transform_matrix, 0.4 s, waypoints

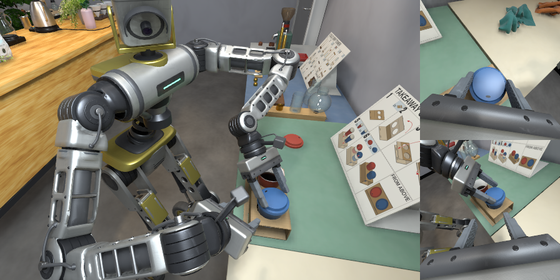R 416 -164 166, 12 80 -59, 99 -15 0, 58. L 456 -33 117, 64 -28 -71, -41 -91 0, 71. Base. Camera 504 -451 612, -40 67 -62, 86 51 0
right matrix: 0.089 0.989 0.118 0.416 0.580 -0.148 0.801 -0.164 0.810 -0.003 -0.587 0.166; gripper: 0.058
left matrix: 0.649 -0.405 0.644 0.456 -0.290 -0.914 -0.284 -0.033 0.704 -0.002 -0.711 0.117; gripper: 0.071
base: 0.000 0.000 0.000

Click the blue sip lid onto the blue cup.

left matrix: 0.652 -0.406 0.641 0.455 -0.292 -0.914 -0.282 -0.032 0.700 -0.003 -0.714 0.103; gripper: 0.068
